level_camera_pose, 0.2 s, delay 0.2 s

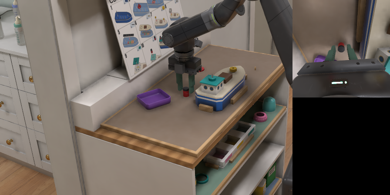R 80 810 1577, 0 100 0, 83 0 -56, 36. Base. Camera 857, -4 47 88, 100 8 0
R520702644500600500583500444036 B500500500

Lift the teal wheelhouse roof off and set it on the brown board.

R522685642500600500583500444040
